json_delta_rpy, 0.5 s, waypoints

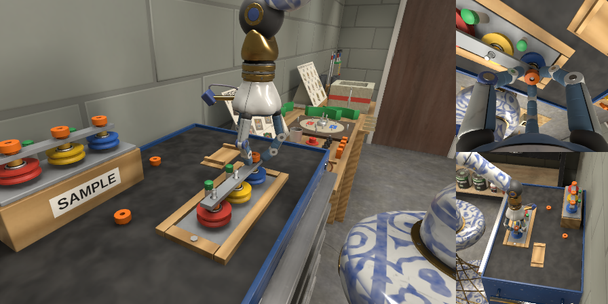R 427 -18 73, 0 0 -100, -3 -100 0, 30, tips 0 -23 146, 20 11 146, -19 11 146. Base. Camera 236 433 295, 44 -80 -41, -87 -49 1

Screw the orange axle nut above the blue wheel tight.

{"arm": {"position": {"x": 0.0, "y": 0.3, "z": 0.6}, "rotation": {"roll": -0.1, "pitch": 0.0, "yaw": 65.7}, "grip": 0.23, "thumb": {"thumb_x": 0.0, "thumb_y": -0.6, "thumb_z": 0.2}, "index": {"index_x": 1.3, "index_y": 1.2, "index_z": 0.6}, "middle": {"middle_x": -1.4, "middle_y": 0.6, "middle_z": 0.4}}, "base": {"forward": 0.0, "left": -0.1, "turn_left": 0.0}}
